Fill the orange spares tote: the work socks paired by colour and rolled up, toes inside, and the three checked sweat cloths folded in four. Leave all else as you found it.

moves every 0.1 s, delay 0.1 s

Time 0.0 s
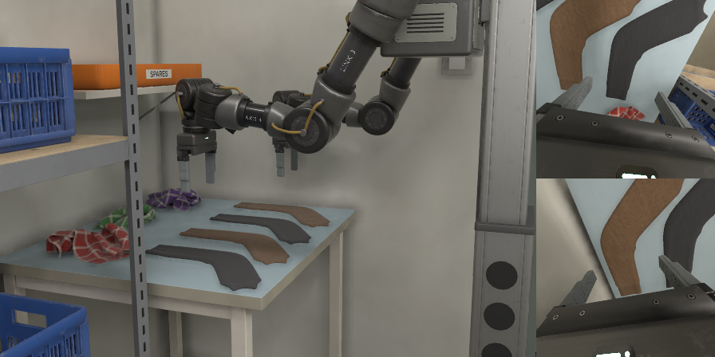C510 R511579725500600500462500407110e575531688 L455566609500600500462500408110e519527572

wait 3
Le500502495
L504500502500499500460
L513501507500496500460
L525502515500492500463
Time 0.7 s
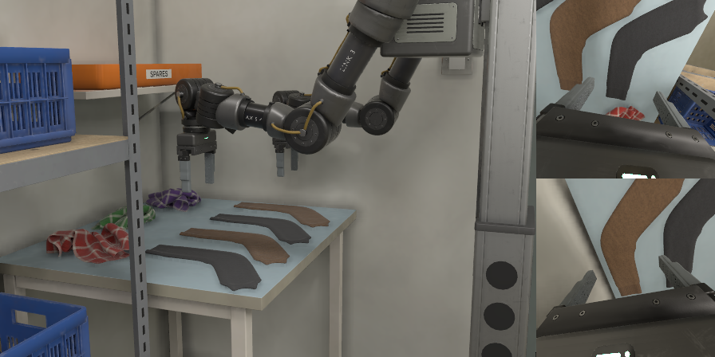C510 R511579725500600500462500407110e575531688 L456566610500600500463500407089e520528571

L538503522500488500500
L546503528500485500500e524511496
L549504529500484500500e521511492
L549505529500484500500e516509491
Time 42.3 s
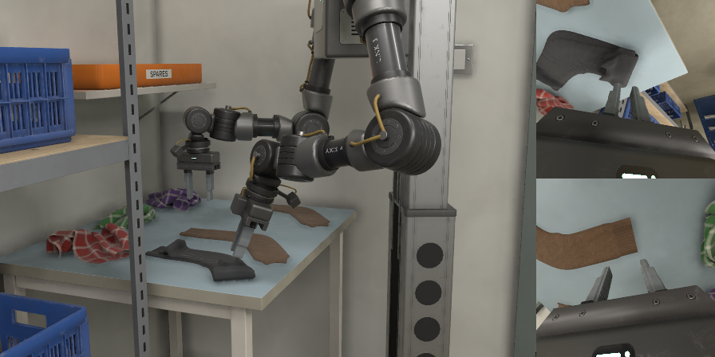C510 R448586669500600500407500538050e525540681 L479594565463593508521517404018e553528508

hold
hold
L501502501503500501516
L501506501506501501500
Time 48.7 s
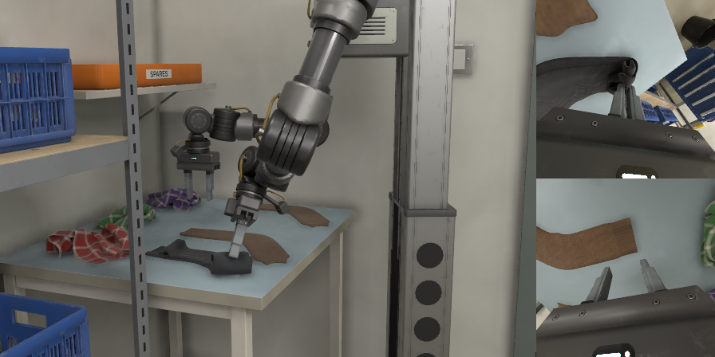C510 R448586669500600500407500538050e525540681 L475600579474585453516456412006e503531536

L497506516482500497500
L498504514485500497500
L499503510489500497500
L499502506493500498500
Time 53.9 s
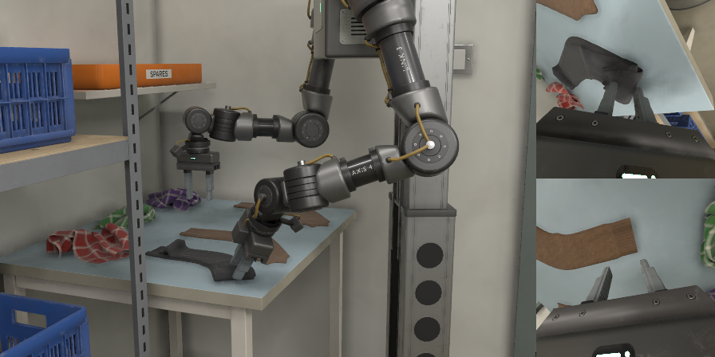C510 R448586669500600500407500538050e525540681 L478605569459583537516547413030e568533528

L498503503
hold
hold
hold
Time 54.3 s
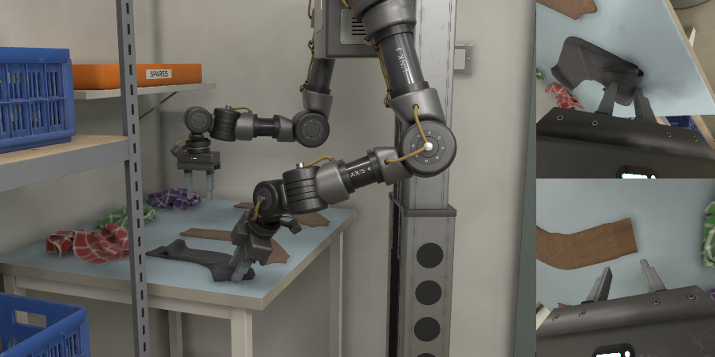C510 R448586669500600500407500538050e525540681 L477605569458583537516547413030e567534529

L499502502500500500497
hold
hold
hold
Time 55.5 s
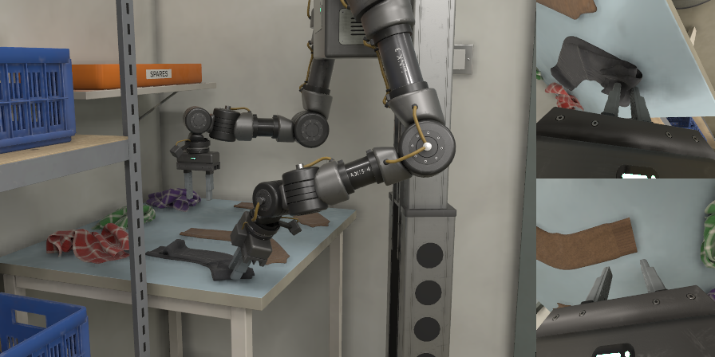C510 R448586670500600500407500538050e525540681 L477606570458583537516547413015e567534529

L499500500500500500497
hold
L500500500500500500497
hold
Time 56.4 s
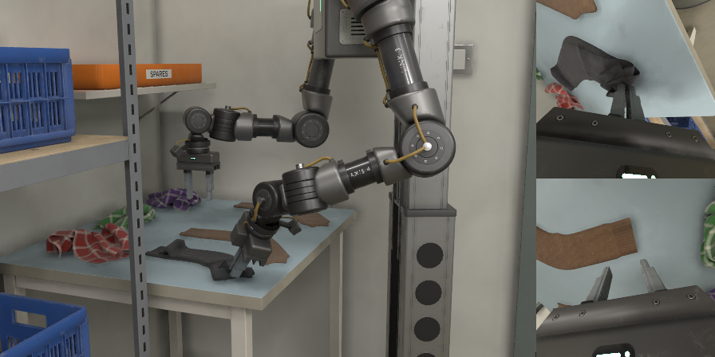C510 R448586669500600500407500538050e525540681 L477606570458583537516547413005e567534529

L500500501499500500500
L500498501496500499500
L500496503492500498500
L499493504487500498500
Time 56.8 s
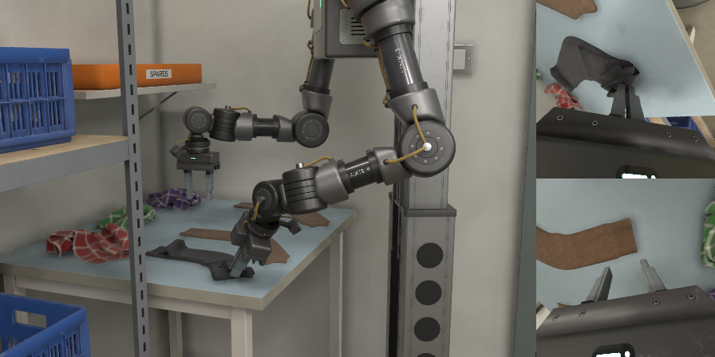C510 R448586669500600500407500538050e525540681 L477605570459584534516544412004e568534531

L498491505484500497504
L498488505482500497500
L498488506482500497500
L499490507483500497500e474503484
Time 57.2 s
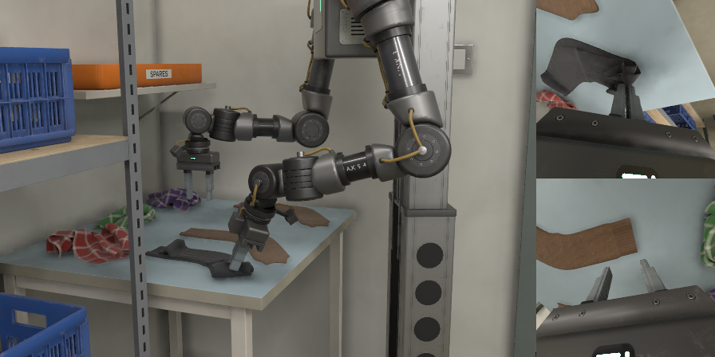C510 R448586670500600500407500538050e525540681 L476602572462591516517524404004e567536535

L499492507485500497500e451501467
L499494507486499497500
L500497506487499497500
L501499508488499497500
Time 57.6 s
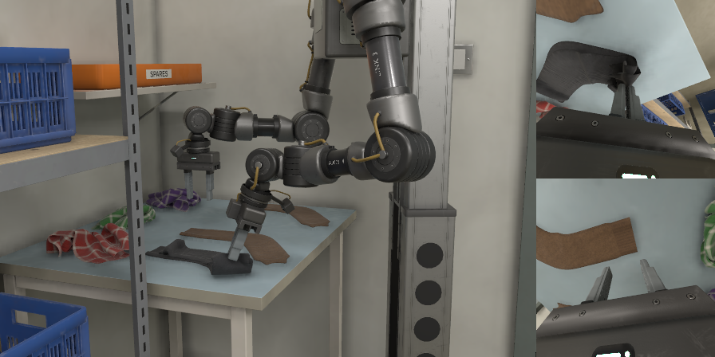C510 R448586669500600500407500538050e525540681 L476598575465594497518504402004e543536523

L501499509487500496500
L500499509486500496500
L498499508484499496500
L498499510483499497500
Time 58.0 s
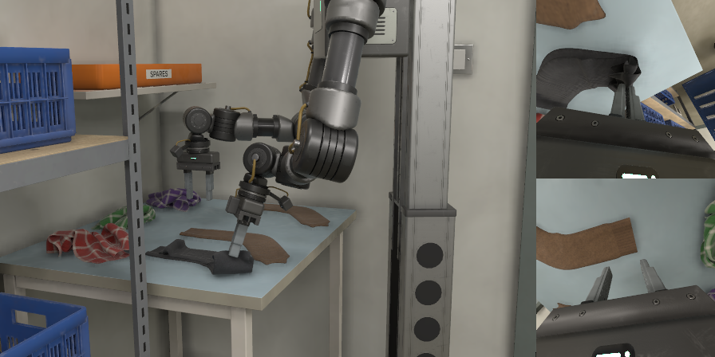C510 R448586670500600500407500538050e525540681 L476598578469593480517485403004e509530525

L497499512482499497500
L498501516482500496500
L498504518482500496500
L498507518481500496500
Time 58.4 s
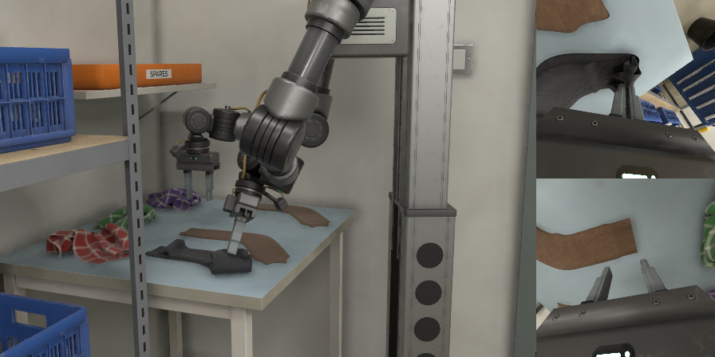C510 R448586669500600500407500538050e525540681 L475598581472588460517464408004e497528536

L497507518482500497500
L496507519486500497500
L497508518490500498500
L498507515493500499500
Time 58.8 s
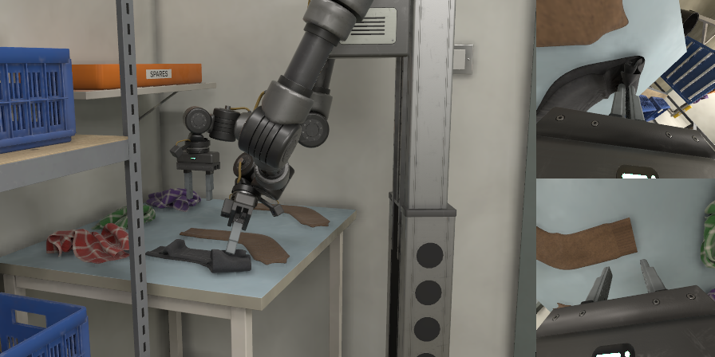C510 R448586670500600500407500538050e525540681 L473602589477576439515441421004e498531559

L499505511495500500500
L499503507
L499502504499500499500
L499501502
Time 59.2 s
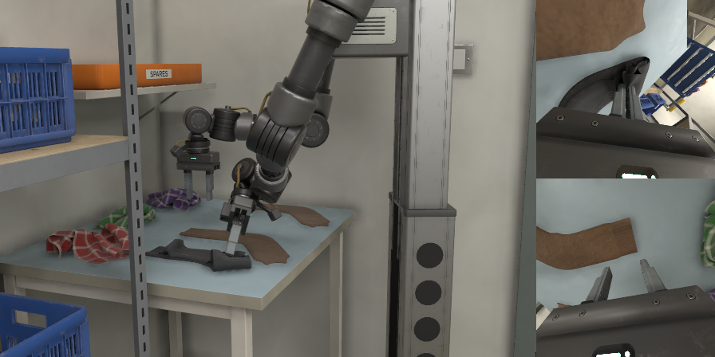C510 R448586670500600500407500538050e525540681 L473604593477572435515436424004e500532565

hold
hold
hold
hold
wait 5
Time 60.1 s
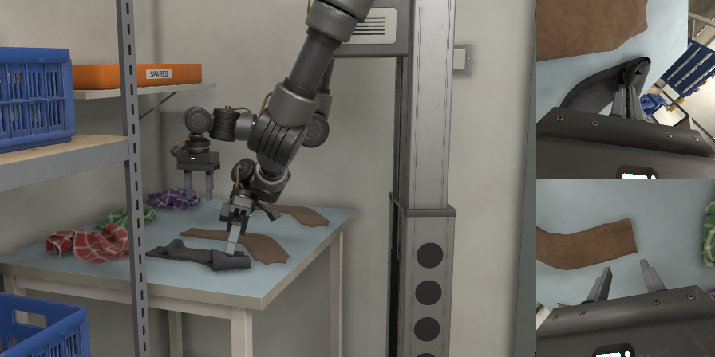C510 R448586669500600500407500538050e525540681 L472604593478572434514436425004e501532566

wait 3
L501498497500500500520
L501496495
L501496495
L501497496
hold
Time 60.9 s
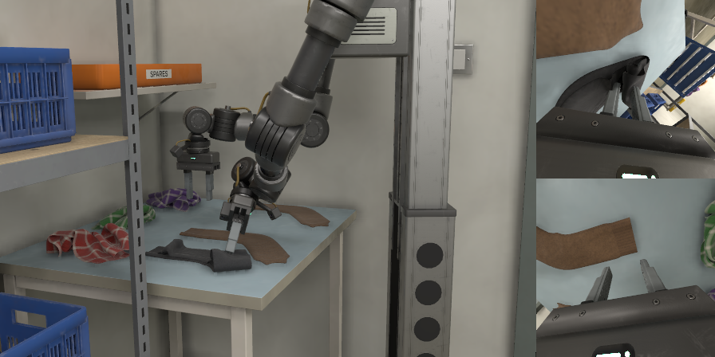C510 R448586669500600500407500538050e525540681 L473603592478572435514436425024e499531563

hold
L500500501
hold
hold
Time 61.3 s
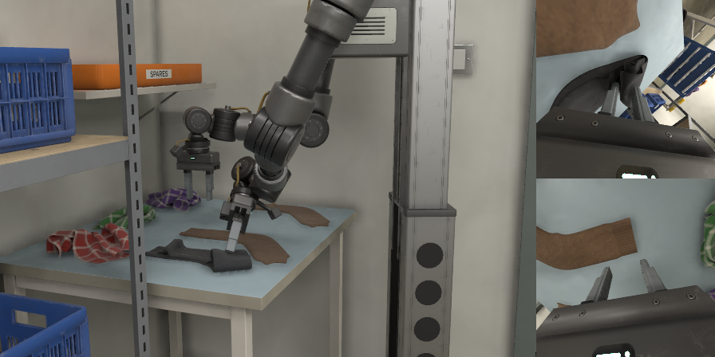C510 R448586670500600500407500538050e525540681 L473602591478572434514436425024e499531563

L500500503501500500500
L499499506502500501500
L498498511503500501500
L497498513504500501500
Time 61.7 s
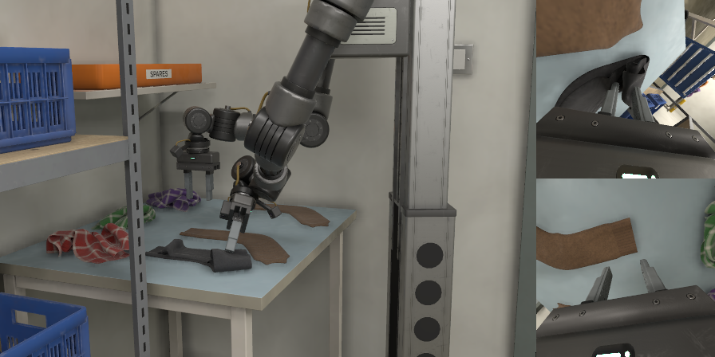C510 R448586669500600500407500538050e525540681 L472602594477573436514438423024e499531564

L498498513504500501500
L499499509
L499499506502500500500
L499500504
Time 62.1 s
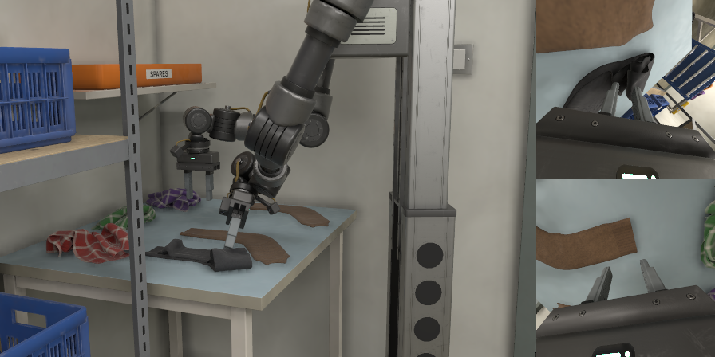C510 R448586670500600500407500538050e525540681 L472601597477575439515441421024e499531566

hold
hold
hold
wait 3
Le501502494
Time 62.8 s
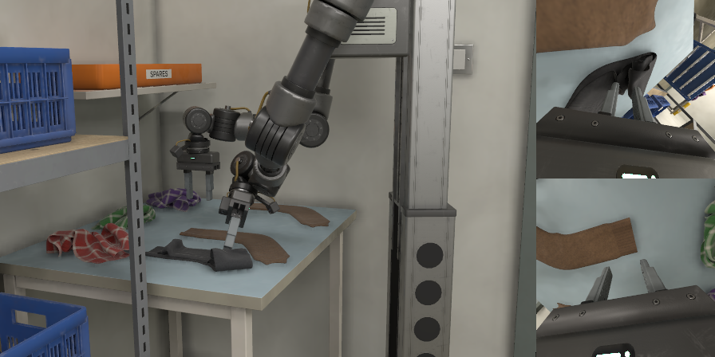C510 R448586669500600500407500538050e525540681 L472602598477576439515441420024e500531566

Le503503490
hold
Le505503491
hold
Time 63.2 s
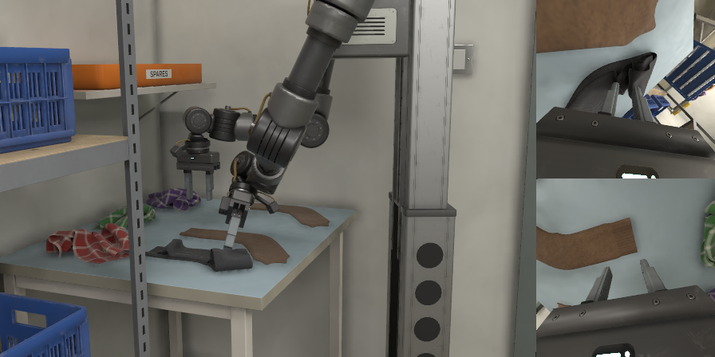C510 R448586669500600500407500538050e525540681 L472601598477576439515441420024e501532563

Le507503492
hold
L500497500502500501500e505503492
L500492502504500501500
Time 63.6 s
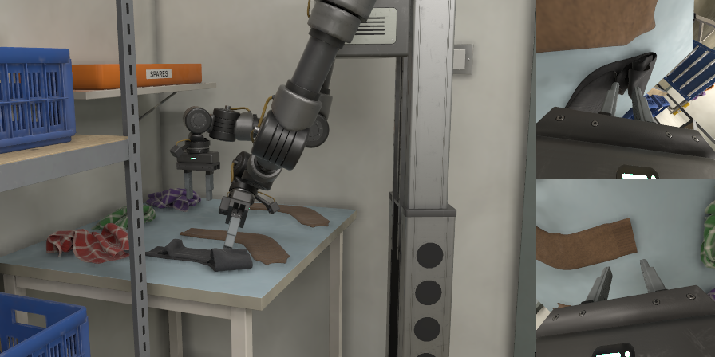C510 R448586669500600500407500538050e525540681 L472601598477576440515441420024e503533561

L499486502508500502500
L499480504512500502500
L500480499515500503500
L501484494517500503500
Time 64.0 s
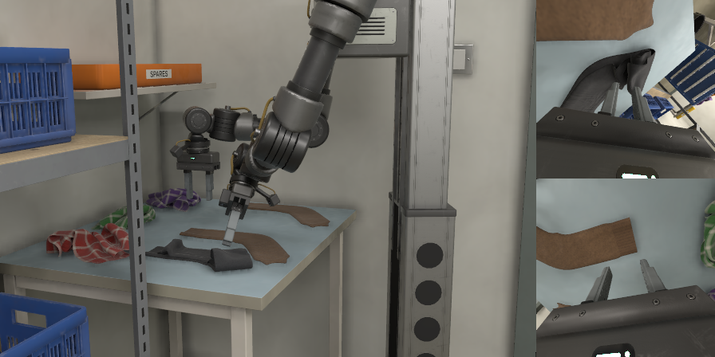C510 R448586670500600500407500538050e525540681 L471595599475582449516452414024e503533552

L502489488517500503500
L503490486517500503500
L503493485518500502500
L503497485518500501500
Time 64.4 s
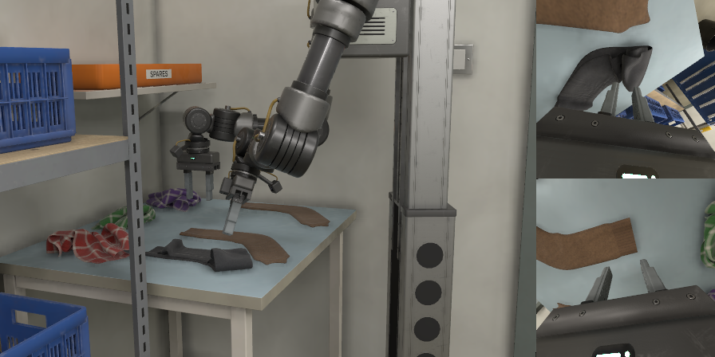C510 R448586669500600500407500538050e525540681 L472591595471591470518474405024e508533535

L503500484518500500500
L503500484518500500500
L503500486517500500500
L502499489514500501500
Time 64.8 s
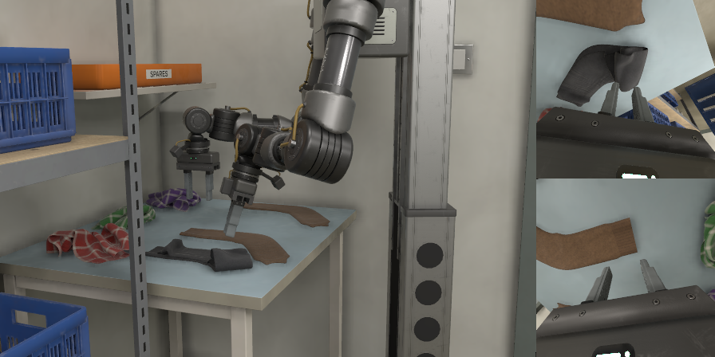C510 R448586669500600500407500538050e525540681 L473590589472596493518498402024e529536525

L501499490513500501500
L498498492512500502500
L501500489510500501500
L503501490506500500500
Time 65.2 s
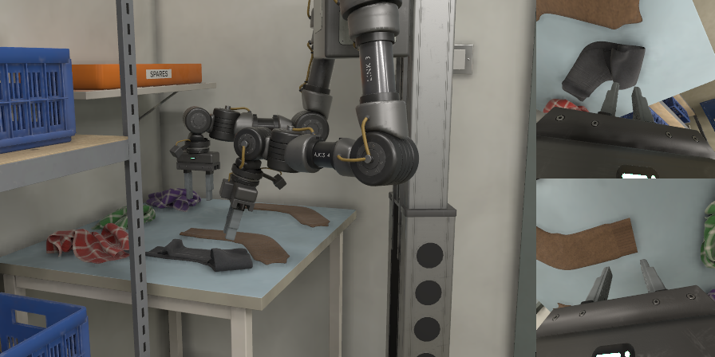C510 R448586669500600500407500538050e524540681 L473590586471595509518514403024e554539538

L504503493503500499500
L501502497502500500500
hold
hold
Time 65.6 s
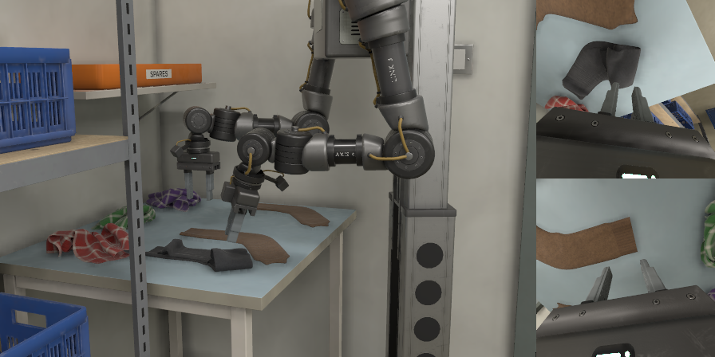C510 R448586670500600500407500538050e525540681 L474590583471594515518521404024e567538559

hold
hold
L500500500
hold
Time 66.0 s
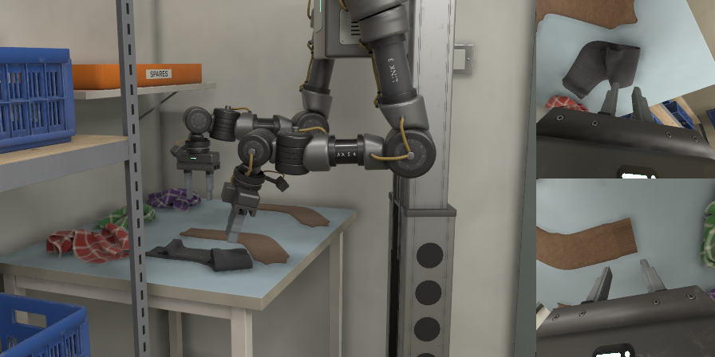C510 R448586670500600500407500538050e525540681 L474590583471594515518521404024e567538558

L501500498500499500500 B500500498
R501500502500501500500 B500500495
R502500504 L502500498500499500500 B500500490
R503500507500502500500 L502500497500499500500 B500500487
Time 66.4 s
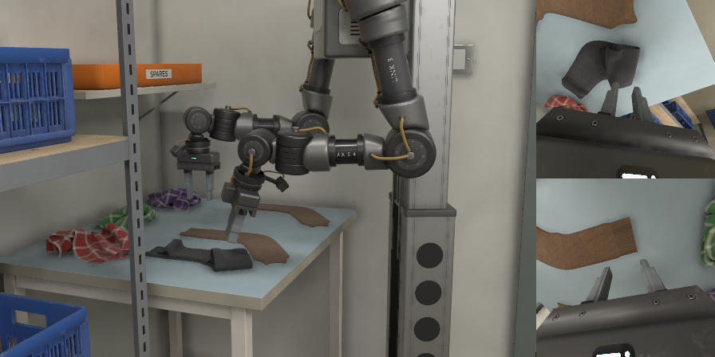C510 R449586671500600500408500539050e526540682 L474590583471594515518521404024e566538558

R503500507 L502500495500498500500 B500500484
R503500507500502500500 L503500493500498500500 B500500482
R503500505 L504500492500497500500 B500500480
R503500504500501500500 L505500490500497500500 B500500478
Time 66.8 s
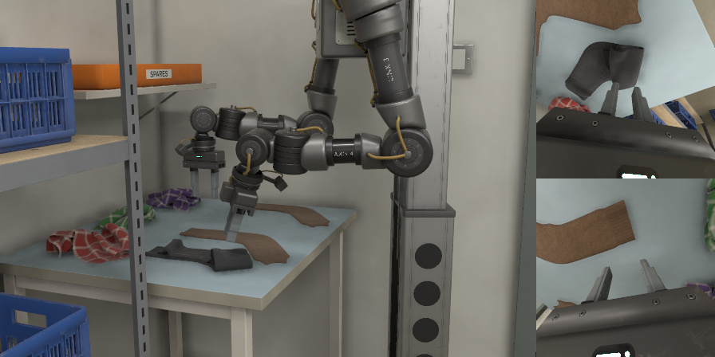C510 R453586679500600500411500546050e530540684 L474590585471594516515521403024e565537559

R502500503500501500500 L505500488500496500500 B500500477
R501500503 L505500487500496500500 B500500478
L506500487500495500500 B500500478
L506500487500495500500 B500500479
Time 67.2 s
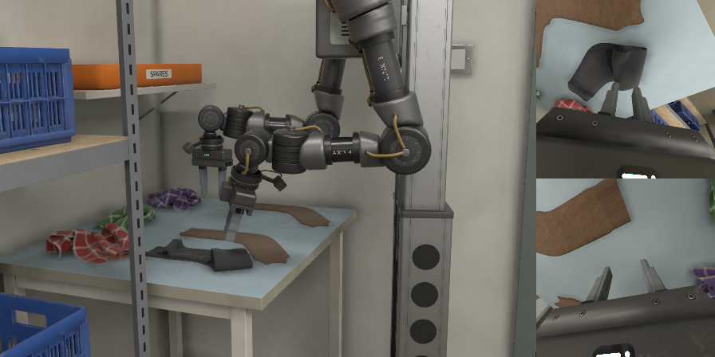C510 R457587687500600500415500552050e535540686 L473590586471594517514521403024e565536561

R500499499 L505500486500495500500 B500500480
R499499498 L505500486500496500500 B500500482
R498500497500499500500 L505500487499496500500e507497498 B500500485
R497500496 L505500489499496500500e506498496 B500500488
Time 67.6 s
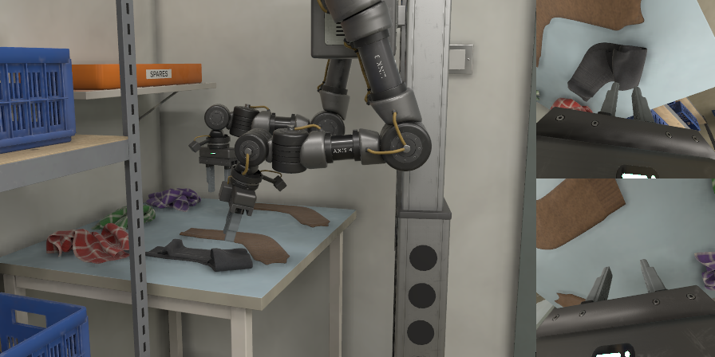C510 R461586692500600500418500557050e538540687 L473590586471594517514521403024e565534563

R497500495500499500500 L504500490500497500500e505498497 B500500491
R497500494500499500500 L503500492501497500500e505497505 B500500494
R496500495500498500500 L503500493500498500500e504497504
R496500495 L502500495
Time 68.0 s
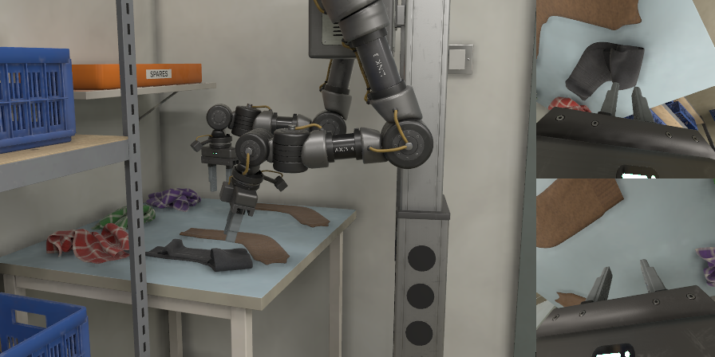C510 R462586693500600500418500558050e539540687 L474590584471594516516521404024e566533563

R497500496500498500500 L502500496500499500500
R498500496 L501500497500499500500
hold
hold
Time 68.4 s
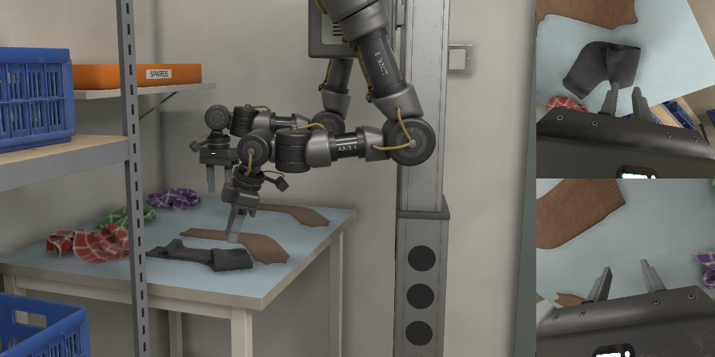C510 R461587691500600500417500556050e538540687 L474590583471594515518521404024e567533565

hold
hold
hold
Le499501493
Le496502482
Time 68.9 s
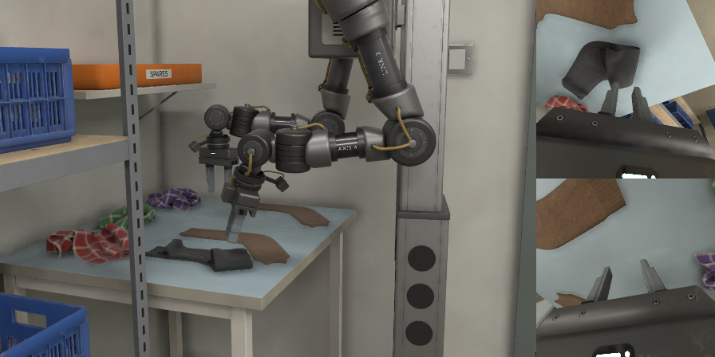C510 R460586691500600500417500556050e538540687 L475590583471594515518521404024e567533564

Le494503472
Le492502470
L501501500502499501514e495500478
L502503501504498502500
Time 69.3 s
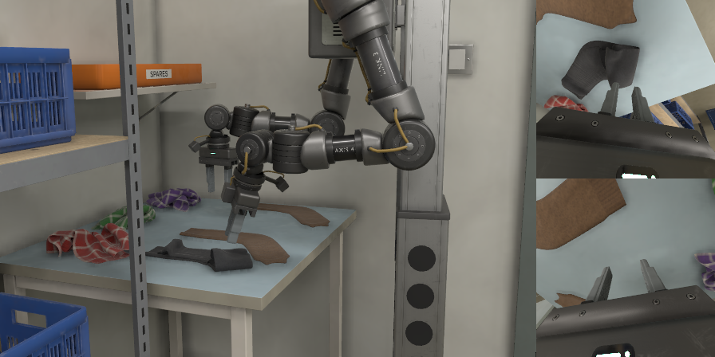C510 R460586691500600500417500556050e538539687 L474590582470594516518522404024e565534552

L505507500507497504500
L508510501510495505500
L510512499512494506500
L510513499513494507500
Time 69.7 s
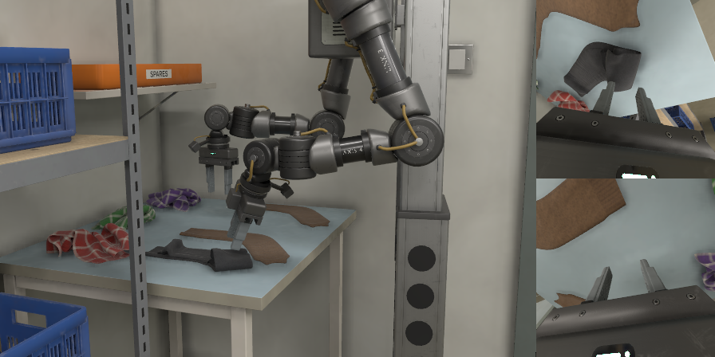C510 R461587691500600500417500556050e538539687 L476593583465591523521532408038e568532554

L509513499513494507500
L507513501511494506500
L501514504508496505500
L495516508
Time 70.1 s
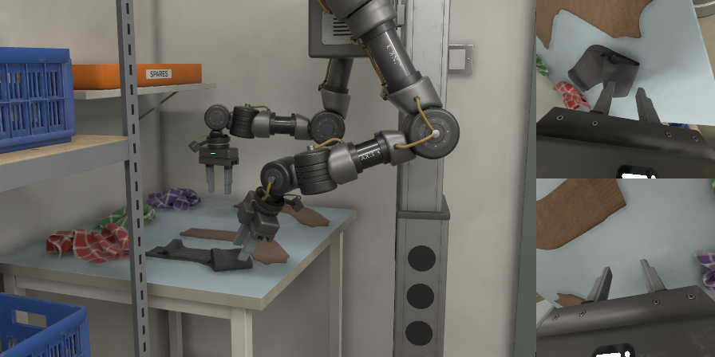C510 R461586691500600500417500556050e538539687 L480599583454582534525549417038e575529553

L491516510
L491513509
L494509506
L496505503
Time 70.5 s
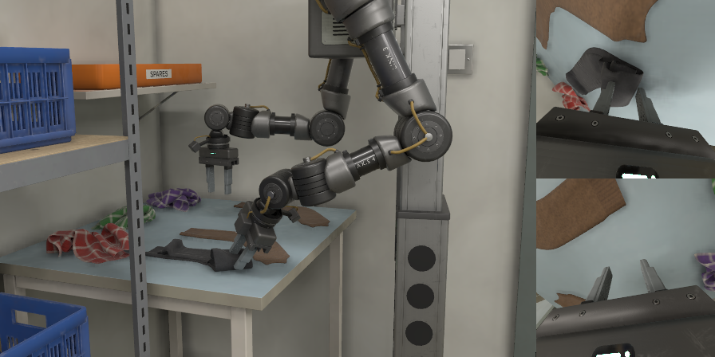C510 R460586691500600500417500556050e538539687 L476604586454581535525550417038e572531556

L499503502
hold
hold
hold
